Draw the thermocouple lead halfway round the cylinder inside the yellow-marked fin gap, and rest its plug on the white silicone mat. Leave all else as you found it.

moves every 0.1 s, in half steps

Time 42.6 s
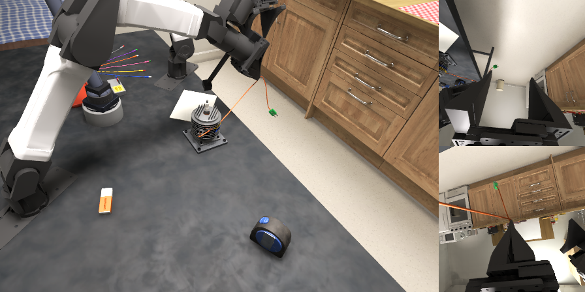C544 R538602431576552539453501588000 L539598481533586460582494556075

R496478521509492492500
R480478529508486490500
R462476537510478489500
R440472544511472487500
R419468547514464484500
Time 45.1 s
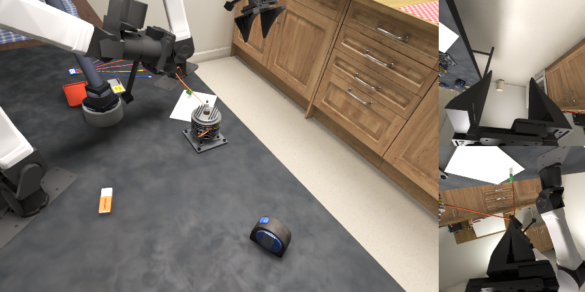C544 R480597426558537573422501562000 L539598481533586460582494556075

hold
hold
hold
hold
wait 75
R488508507500484516500
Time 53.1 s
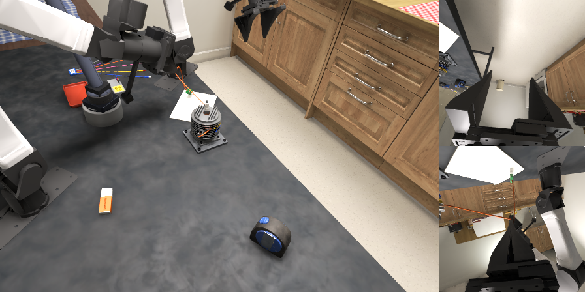C544 R480597426558537573422501562000 L539598481533586460583494556075

R479528501495472538500
R467548497487464559500
R448570487477462577500
R433582475468468585500
R425586462458478589500
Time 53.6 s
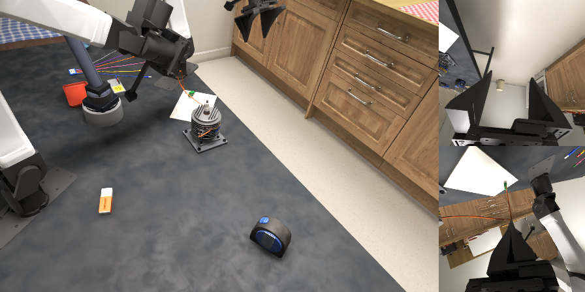C544 R481601427537552577416484552000 L539598481533586460583494556075

R423588446447490586500
R424590434437500581500
R426594414425506569500
R431594395417506556500
R443588376410500536500
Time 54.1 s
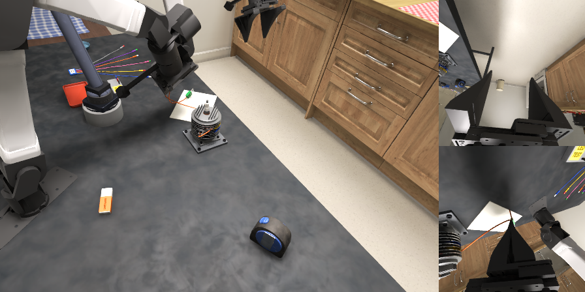C544 R473615420508582557424468557000 L539598481533586460583494556075

R459578364405492521500
R477568359407482505500
R493556361412476495500
R507546369421470483500
R518534384434464472500
